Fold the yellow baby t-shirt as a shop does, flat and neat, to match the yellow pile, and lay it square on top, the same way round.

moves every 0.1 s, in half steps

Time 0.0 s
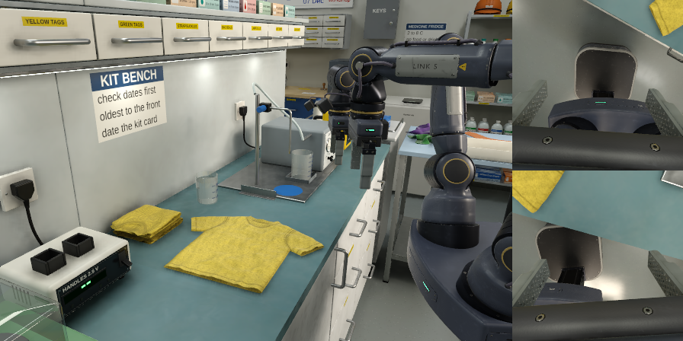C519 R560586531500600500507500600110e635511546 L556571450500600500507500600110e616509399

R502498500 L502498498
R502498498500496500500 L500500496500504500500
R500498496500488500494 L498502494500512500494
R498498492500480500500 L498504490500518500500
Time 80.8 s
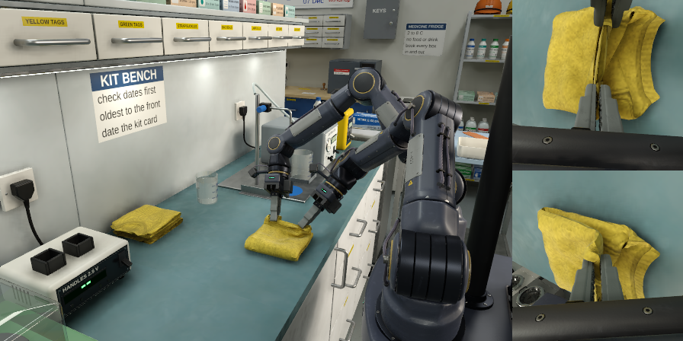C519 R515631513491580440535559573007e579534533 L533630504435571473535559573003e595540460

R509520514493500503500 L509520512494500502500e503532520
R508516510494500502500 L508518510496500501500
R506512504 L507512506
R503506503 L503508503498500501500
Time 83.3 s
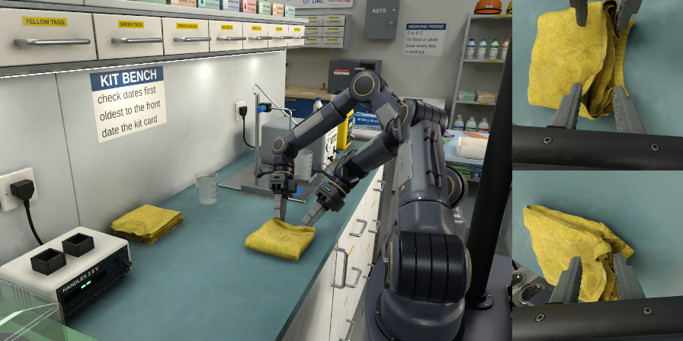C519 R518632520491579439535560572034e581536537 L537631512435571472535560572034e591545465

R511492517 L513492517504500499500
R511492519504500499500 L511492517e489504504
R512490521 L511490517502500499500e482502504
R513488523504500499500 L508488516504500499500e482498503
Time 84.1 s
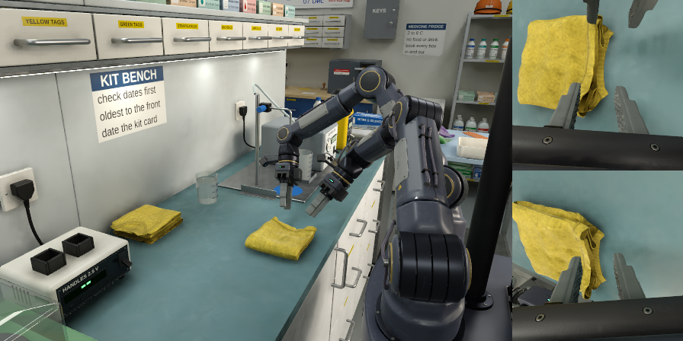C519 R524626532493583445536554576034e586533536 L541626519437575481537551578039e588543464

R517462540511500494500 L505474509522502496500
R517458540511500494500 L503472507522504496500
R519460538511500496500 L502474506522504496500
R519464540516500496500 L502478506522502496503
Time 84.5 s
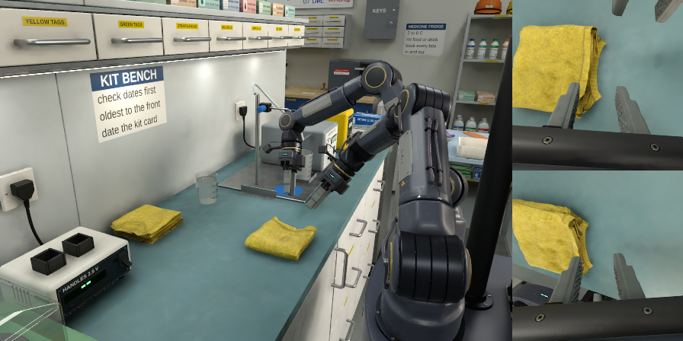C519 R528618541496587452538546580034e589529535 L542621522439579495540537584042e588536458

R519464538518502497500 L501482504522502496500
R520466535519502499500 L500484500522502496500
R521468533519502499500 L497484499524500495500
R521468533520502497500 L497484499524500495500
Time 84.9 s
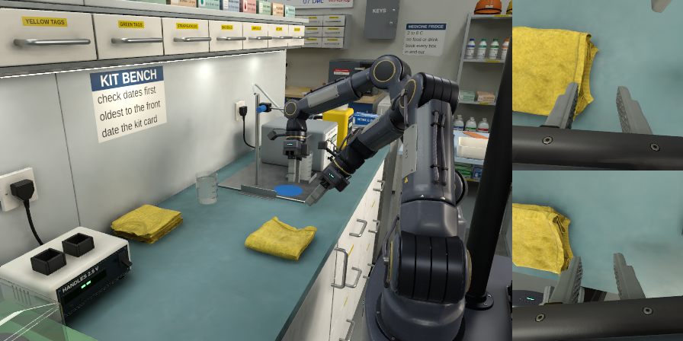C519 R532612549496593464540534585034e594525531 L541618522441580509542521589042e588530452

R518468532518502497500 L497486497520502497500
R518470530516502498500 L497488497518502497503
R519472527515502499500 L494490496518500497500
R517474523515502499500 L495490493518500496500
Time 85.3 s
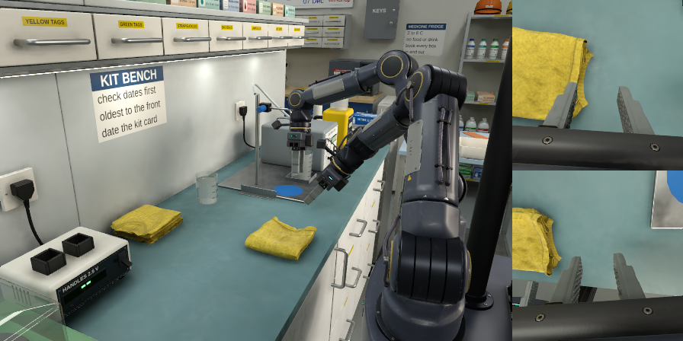C519 R535606556497597475542524588034e597522529 L540616522443580520543508590045e589526448

R517476522515502499500 L495492493516500496500
R513478517513500500500 L495494493512500498500
R511486511 L499496496508500499500
R505494502502500499500
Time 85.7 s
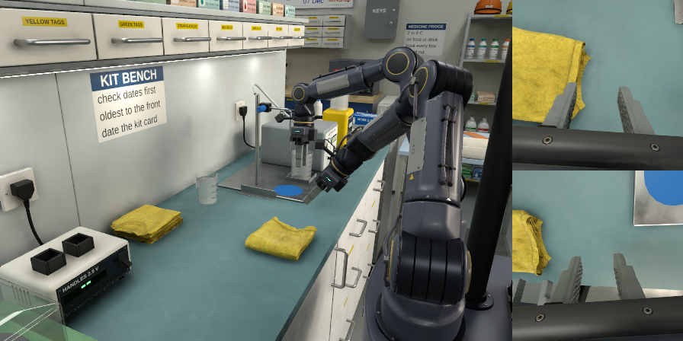C519 R538602559497598482542518589034e600520527 L540615521445579526543500590045e589523444

hold
hold
L499498496
R500498496 L498498494 B500499500
R497498493 L497498493 B500497500
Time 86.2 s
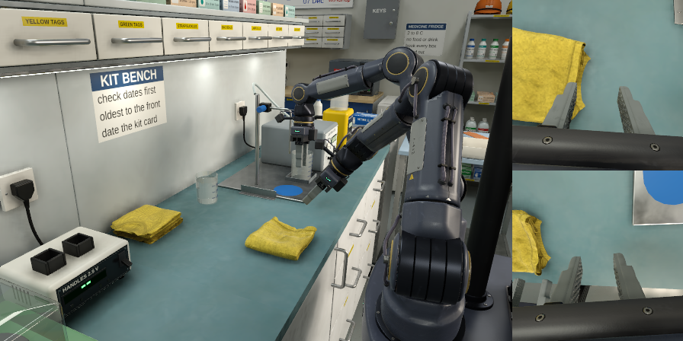C519 R538602559498598482542517589034e600520527 L539615521445579526543500590045e589523444

R496498489 L498498490 B500496500
R495498487 L498498488 B500494500
R494498483 L494498483 B500492500
R492498479 L492498479 B500490500
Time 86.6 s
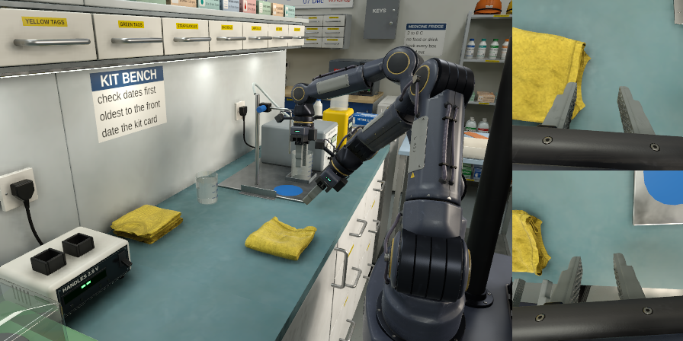C519 R538602559498598482542517589034e601519528 L539615521445579526543500590045e590522445

R492498478 L492498478 B501489500
R490498474 L490500474 B501488500
R489498472 L488500473 B501486500
R489498470 L489498472 B500485500
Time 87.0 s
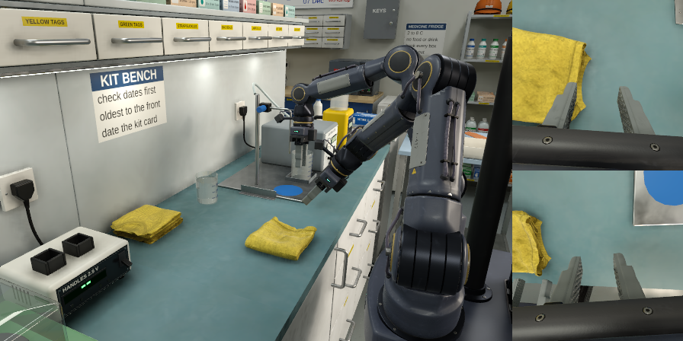C519 R537603559498598482542517589034e603519532 L539615521445579526543500590045e592520447

R489496470 L489496470 B500484500
R488498468 L488498468 B500484500
R486498469 L487500466 B501484500
R485498467 L485500465 B501483500
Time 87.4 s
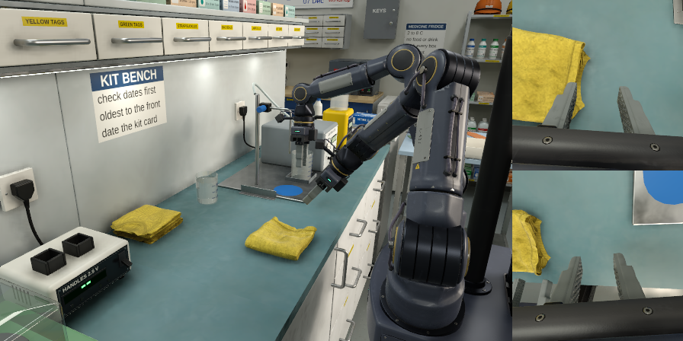C519 R538602559498598482542517589034e605518536 L539615521445579526543500590045e594518450

R485498467 L485498467 B501483500
R488498468 L489498470 B500484500
R487498466 L488498468 B500484500
R488498468 L489498470 B500485500
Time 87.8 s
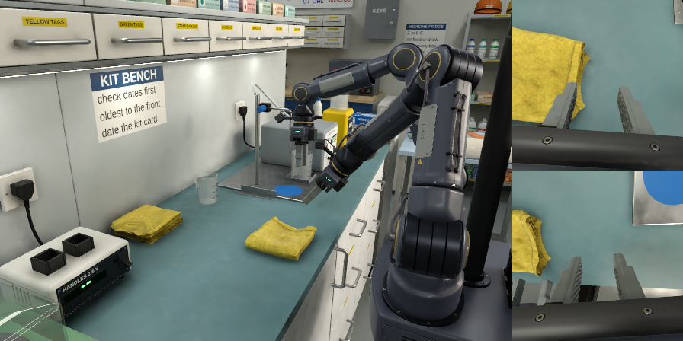C519 R538602559498598482542517589034e607518541 L540615521445579526543500590045e597516453

R489498472 L488498473 B501486500
R490498474 L488500474 B501487500
R489498476 L491500476 B500488500
R492500479 L494498479 B500490500
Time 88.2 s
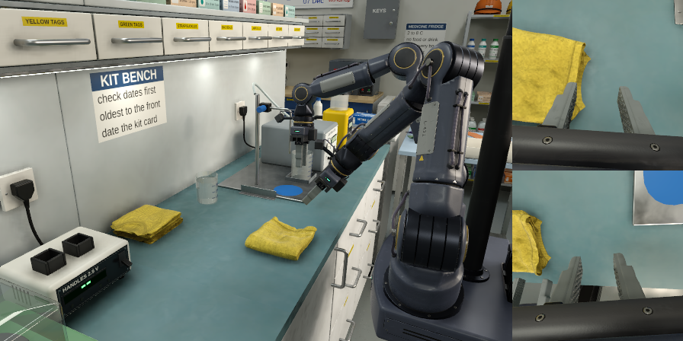C519 R538602559498598482542517589034e608517545 L539615521445579526543500590045e599515455

R496498482 L496498482 B500492500
R494498485 L494498485 B500493500
R496498491 L496498489 B500495500
R500498494 B501497500
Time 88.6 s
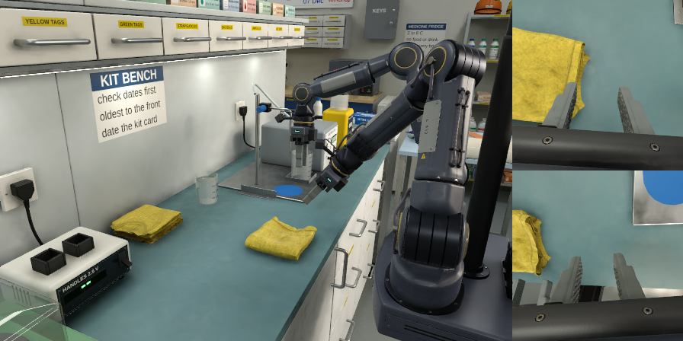C519 R538602559498598482542517589034e609517547 L540615522445579526543500590045e600514456

R500498494
L499500496
hold
hold
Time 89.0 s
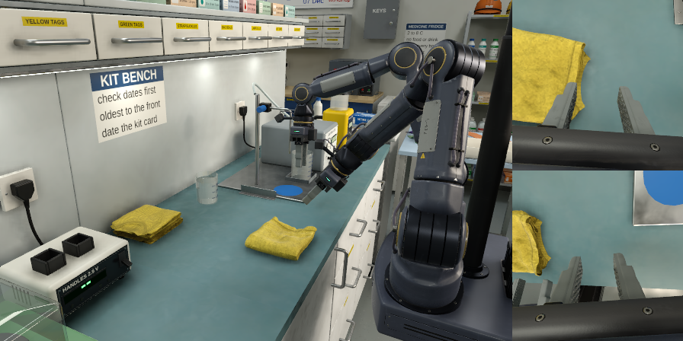C519 R538602559498598482542517589034e609517547 L539615521445579526543500590045e600514457

hold
L492498484
L482498468501500502503
L474496459
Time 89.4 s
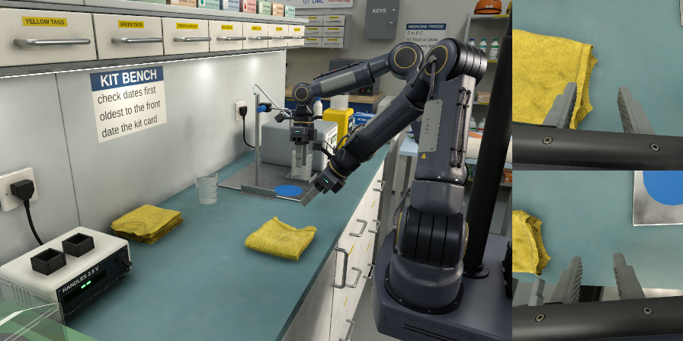C519 R538602559498598482542517589034e609517547 L537615518444579526543500590045e600514456

L472496455
L468496448
L464498445503500501505
L462498439
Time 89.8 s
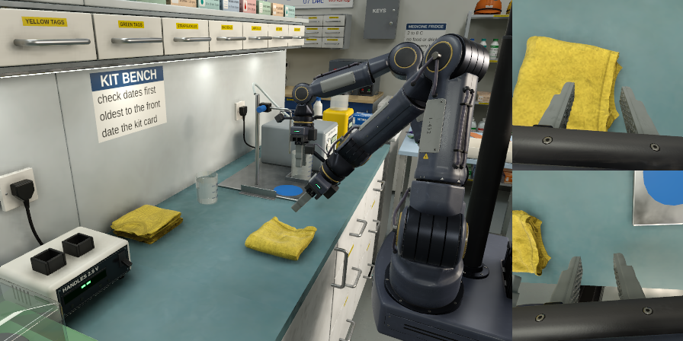C519 R538602559498598482542517589034e609517547 L529615507444578527543499590050e598512451

L462496438501500504500
L458496435
L458496435501500502503
L455496431501500502500
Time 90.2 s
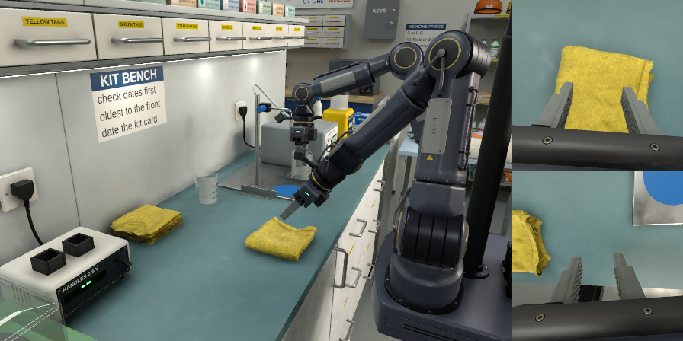C519 R538602559498598482542517589034e609517547 L521614494443577528543500590053e596510447

L455496431
R501498497 L457496431501500504500
L457496431501498504504
L458496435
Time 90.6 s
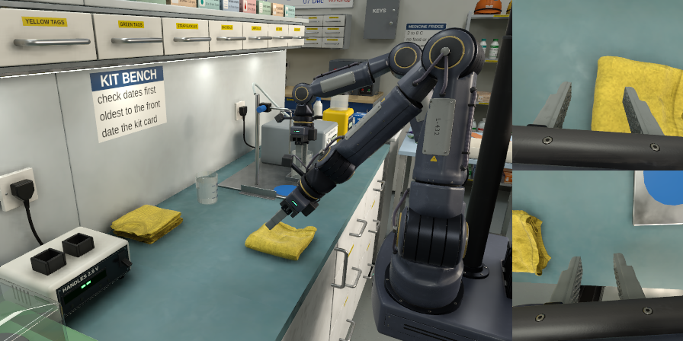C519 R538602559498598482542517589034e609517547 L511613480441576528543500590057e593509444

L459496436501500502500
L461496442e473496491
L464496445501500502500e474498493
L468496448e472498487
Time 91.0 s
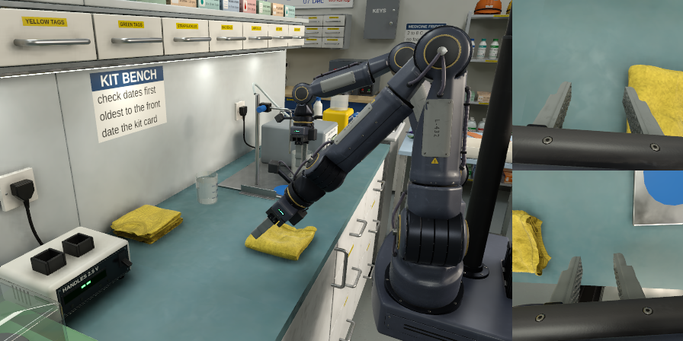C519 R538602559498598482542517589034e609517547 L503613467441575529544500590057e587508441

L471496451501498502503e472498483
L474496459e474498482
L478498465501500502500e477498483
L488498479e486500490
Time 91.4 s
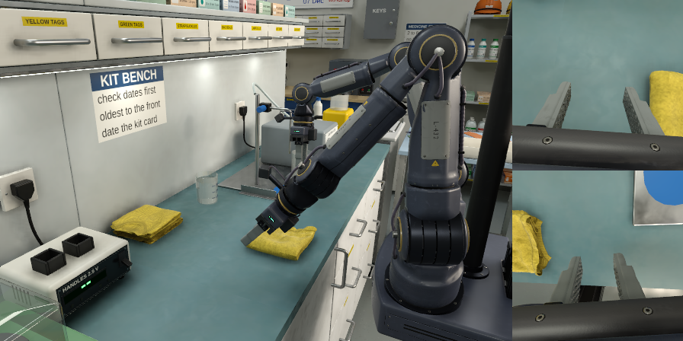C519 R537602559498598482542517589034e609517547 L497613459440575529543499590060e581507437

Le495500498
hold
hold
hold
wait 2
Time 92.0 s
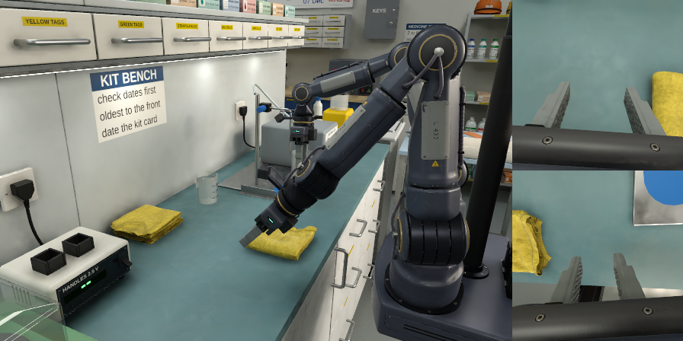C519 R538602559498598482542517589034e609517547 L497613459440575529543499590060e581507436

hold
hold
L503500501
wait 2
L501498497
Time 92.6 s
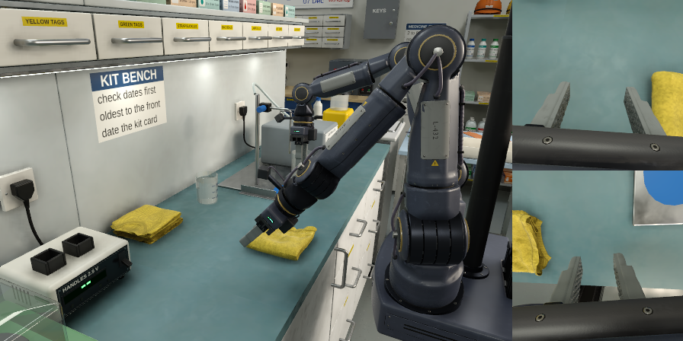C519 R538602559498598482542517589034e609517547 L497613459440575529543500590060e581507437

L502498499
L509498512
L514498525499500503500
L519500533
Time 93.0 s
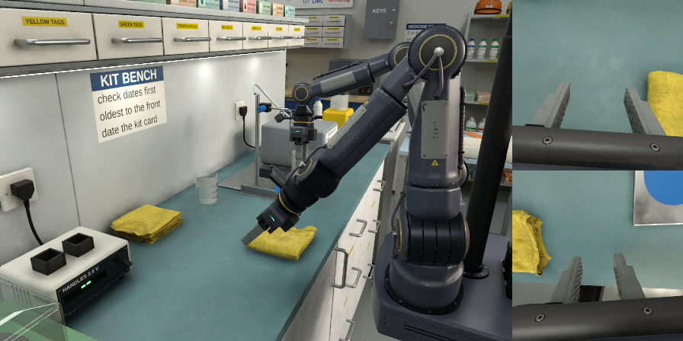C519 R537602559498598482542517589034e609517547 L498613462440574529543500590060e583508440

L521500539501502502497
L522500541500502500497
L523502545
L526502546501500502500
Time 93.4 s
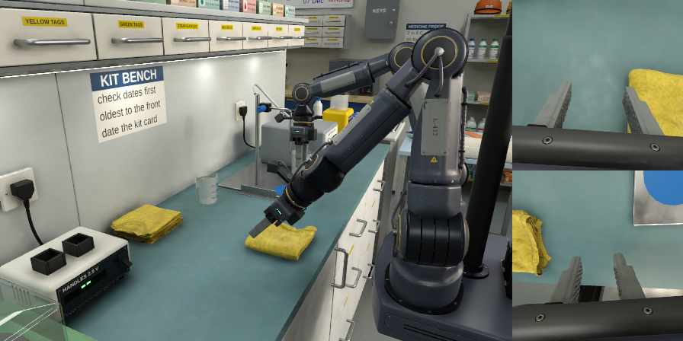C519 R538602559498598482542517589034e609517547 L503613471439574529544501590057e588509446

L527504548
L528506551
L525506550498502501500
L527506550
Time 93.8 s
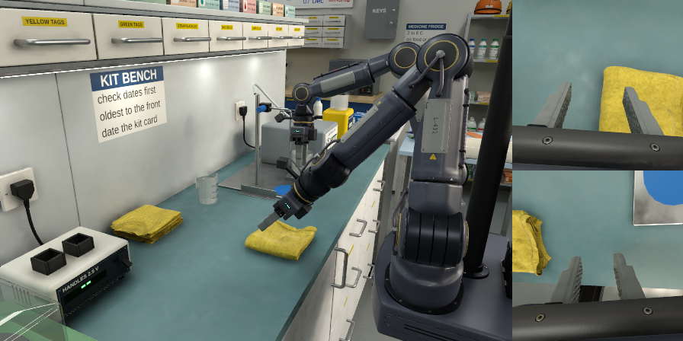C519 R538602559498598482542517589034e609517547 L508614482439573529544501590057e595512454

L527508550501502502497
L527510550
L527510548501502502500
L526512546
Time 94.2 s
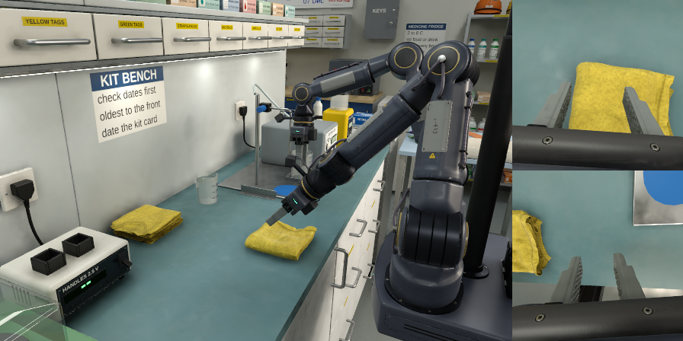C519 R538602559498598482542517589034e609517547 L513617493438573530545502589057e601516460

L524514547499502503496
L523514543
L524514540
L523514538
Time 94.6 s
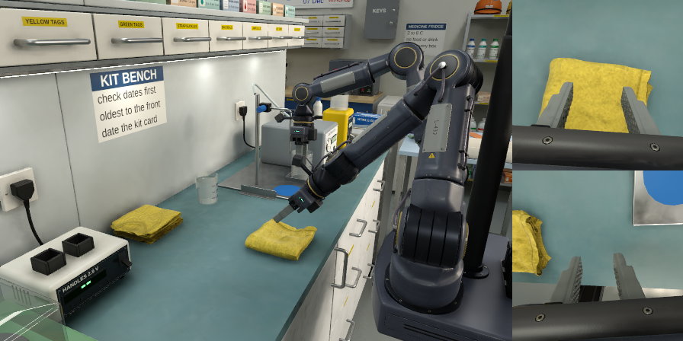C519 R538602559498598482542517589034e609517547 L518620502437572530546503589053e606521466

L520514537501502502500
L519520533
L518524530498500501500
L515528524498500501500
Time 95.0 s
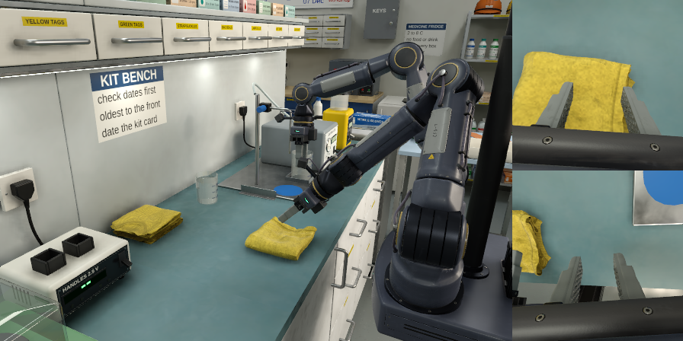C519 R538602559498598482542517589034e609517547 L522624510437572529546504589053e610526472

L512528521
L511526519
L510522515500500500500
hold
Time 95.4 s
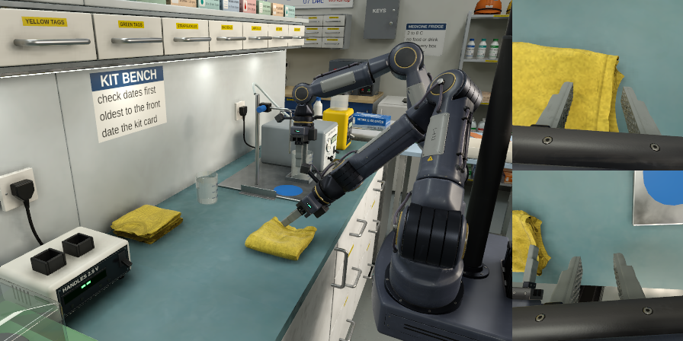C519 R538602559498598482542517589034e609517547 L525630515437572529546505589053e613532478

L502504499
L501498497
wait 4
L499498496
hold
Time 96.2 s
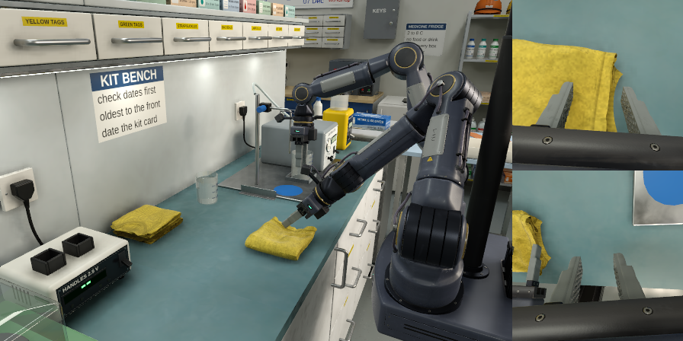C519 R538602559498598482542517589034e609517547 L525630515437572529546505589053e613532478

hold
hold
L502508499
L502516499
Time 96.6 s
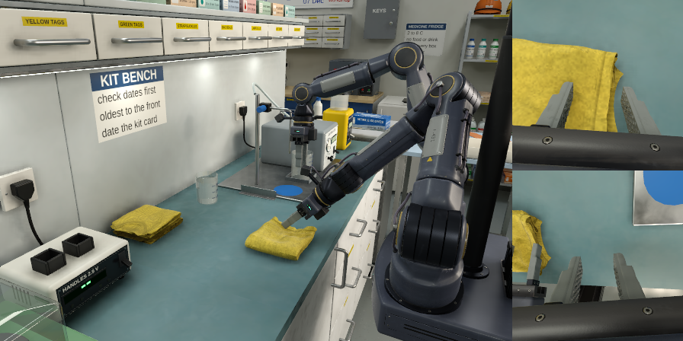C519 R538602559498598482542517589034e609517547 L525632515437572529546505589053e613533479

L502520499
L501520497
L501518497
L501516497
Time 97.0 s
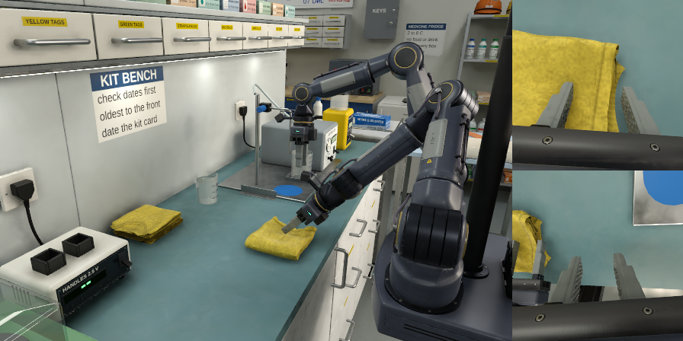C519 R538602559498598482542517589034e609517547 L525636515437572529546505589053e615538482

L501514497e509520514
L501512497e509518512
L501508497e505512507
L501506497e500508506
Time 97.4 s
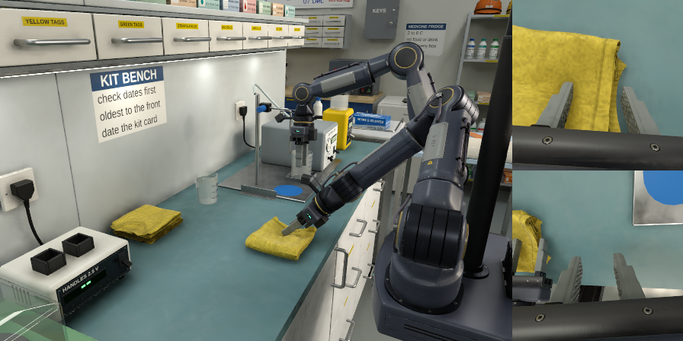C519 R538602559497598482542517589034e609517547 L525638515436571529546505589053e617541484

Le498506505
hold
hold
hold
L501504497497500499500
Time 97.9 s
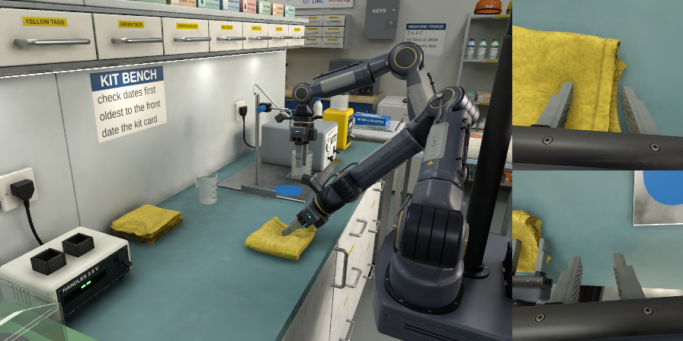C519 R538602559498598482542517589034e609517547 L525638515436571529546506589053e617541485

L501504497496500500496
L499504496
L498502494500500500493
L498502494500500500500
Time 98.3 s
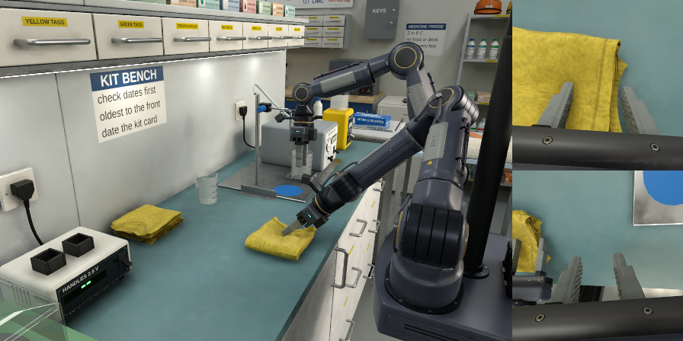C519 R538602559498598482542517589034e609517547 L524638514435571527546509588046e617541484

L500504494500500500490
L500504496
L500502494499500498496
L500504494497500499500
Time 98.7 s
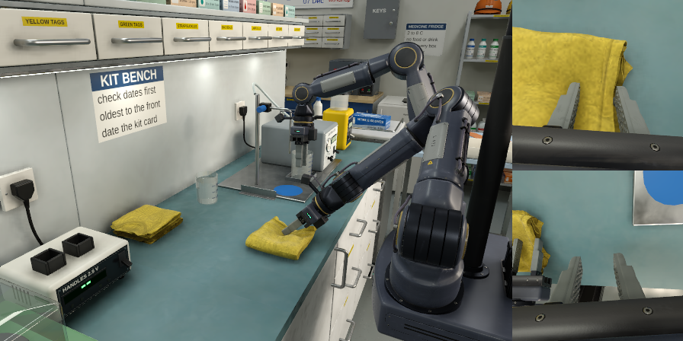C519 R538602559497598482542517589034e609517547 L524638514435571526546509588038e617541485

L498504494498500501497
hold
L500504494499500498496
L499502492497500499500
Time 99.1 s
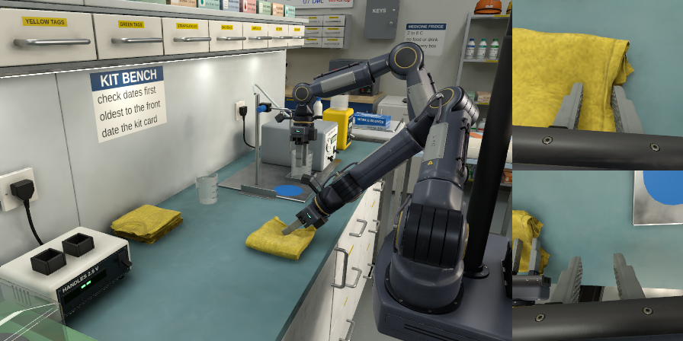C519 R538602559497598482542517589034e609517547 L524638513435571525546511588031e617541485

L498504494498500501496
L498504494498500501500
L500502494498500501497
L497504493497500499500
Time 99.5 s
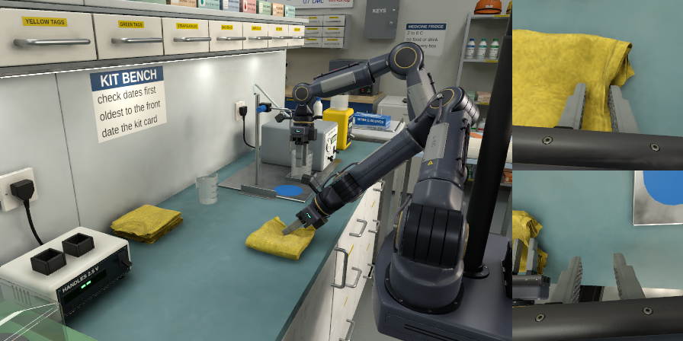C519 R538602559498598482542517589034e609517547 L523638512434571524546513588025e617542485

L498504494497500499496
L500502494496500501500
L500502494496500501496
L497502493
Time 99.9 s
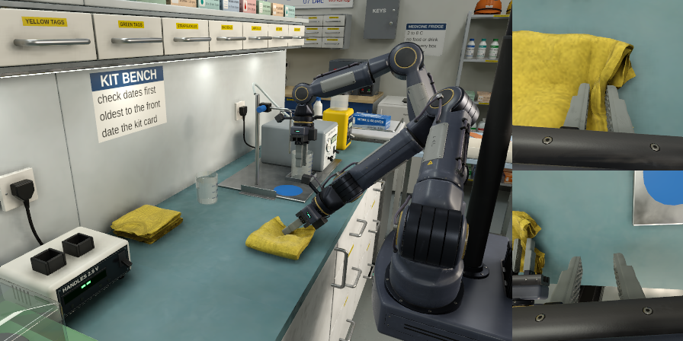C519 R538602559498598482542517589034e609517547 L523638512433571522545516588017e617542485

L498504494500500500497
L499502492
L500502494499500498495
L497502493
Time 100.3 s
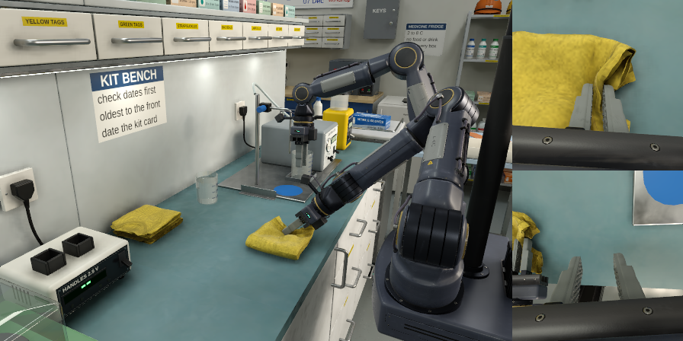C519 R538602559497598482542517589034e609517547 L523638511433571522545516588010e617542485

hold
hold
L500502496500500500497
L498502494
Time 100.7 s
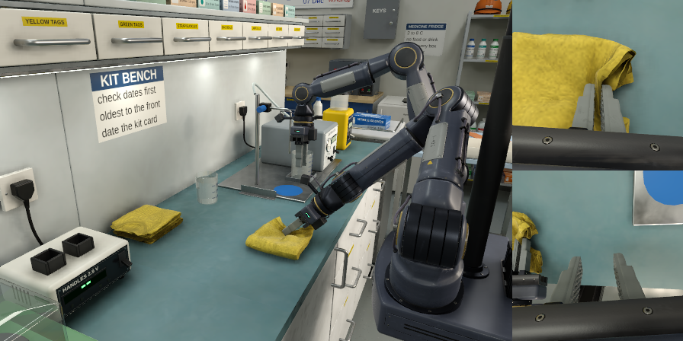C519 R538602559498598482542517589034e609517547 L523637511433571522546516588006e616541485

hold
hold
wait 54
L500498494502500499500
L500492494504500499500
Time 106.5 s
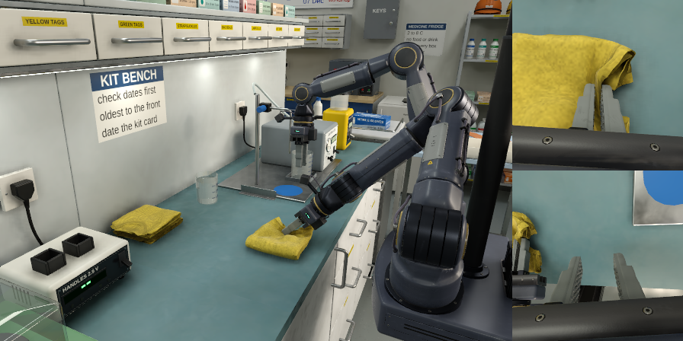C519 R538602559498598482542517589034e609517547 L522637510433571523546515588006e617541485

L499486492503500497500
L499482492503500497500
L496480491506500498500
L497478493506500498500
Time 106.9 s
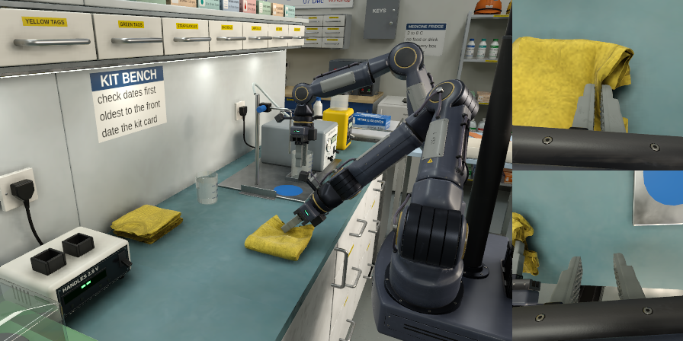C519 R538602559498598482542517589034e609517547 L522634509435571525546511588006e615537482

L498478490506500498500
L498478490506500498500
L496476491507500497500
L496476489507500495500
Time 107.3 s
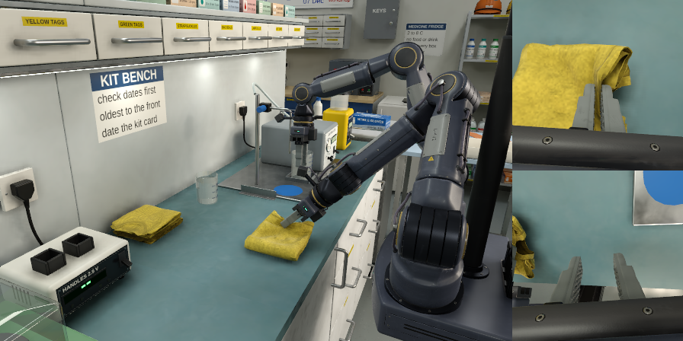C519 R538602559497598482542517589034e609517547 L521629507436572528546506588006e613532478

L495478487505500496500
L496478489506500498500
L496480491506500498500
L496480491506500498500
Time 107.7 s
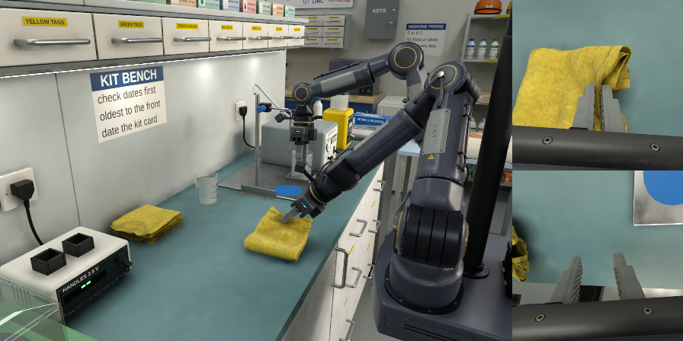C519 R538602559498598482542517589034e609517547 L520625506438572531546502589006e609527473

L496482491
L499486492504500499500
L500492496
hold
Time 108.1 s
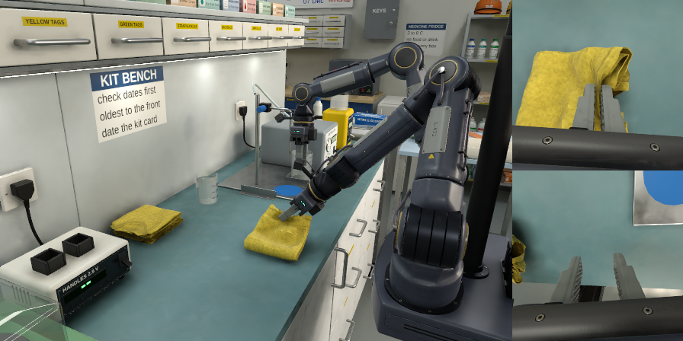C519 R538602559498598482542517589034e609517547 L519622505439572532546500589006e607524470

hold
hold
L500488494502500499500
L498476488504500499500
L497468486506500498500
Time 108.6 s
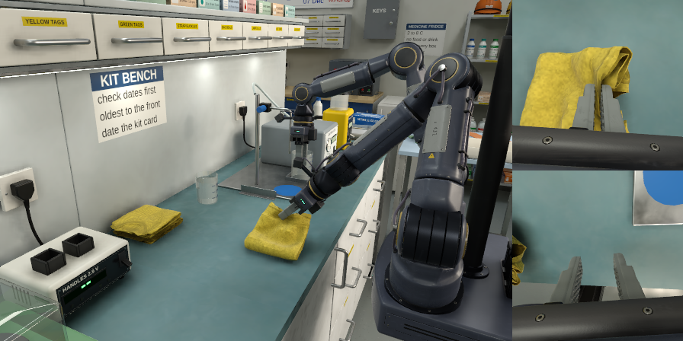C519 R538602559498598482542517589034e609517547 L519620504439572533546499589006e606521467

L495466487
L493466488504500499500
L491466486506500498500
L489464487507500495500
